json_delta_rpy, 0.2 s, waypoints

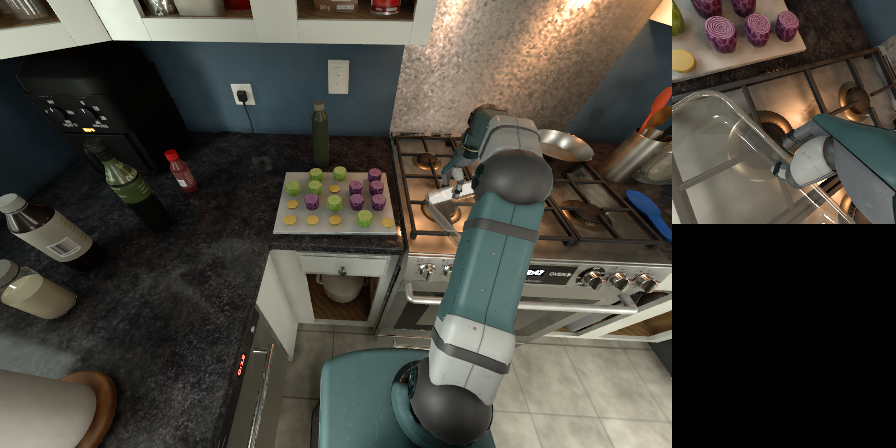R 602 -212 987, -55 -23 -81, 75 30 -59, 2, tips 17 42 123, 24 59 124, 10 59 124. Base. Head 0 50. Camera 17 173 1539, 64 0 -77, 0 -100 0

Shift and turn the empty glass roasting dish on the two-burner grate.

{"arm": {"position": {"x": 1.0, "y": 2.7, "z": -1.0}, "rotation": {"roll": 0.0, "pitch": 1.0, "yaw": 2.0}, "grip": 0.00, "thumb": {"thumb_x": 2.8, "thumb_y": 27.7, "thumb_z": -14.9}, "index": {"index_x": -3.1, "index_y": -15.1, "index_z": -6.2}, "middle": {"middle_x": -5.3, "middle_y": -16.3, "middle_z": -7.8}}}
